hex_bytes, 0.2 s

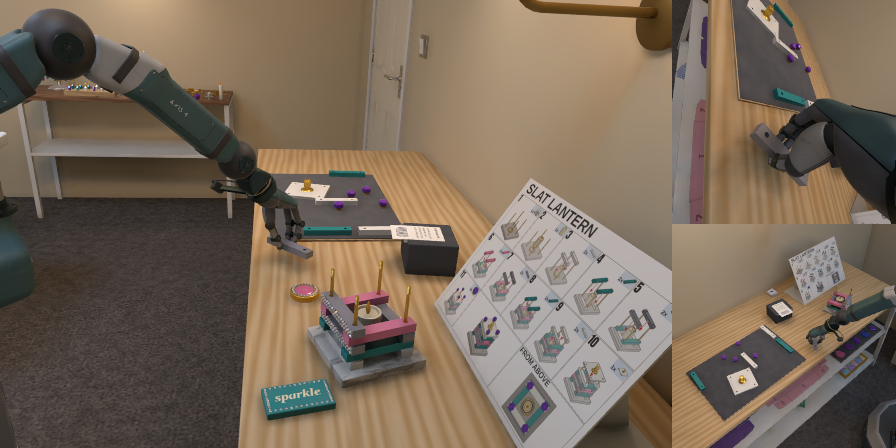R -90 499 1066, 14 99 -10, 62 -1 79, 17, tips 15 31 124, 21 63 125, 4 63 125. Base. Camera 545, 2 39 92, 100 -5 0

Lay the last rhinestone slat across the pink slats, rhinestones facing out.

8066DB6AF800800800FA2800800800800800800800800800800800800
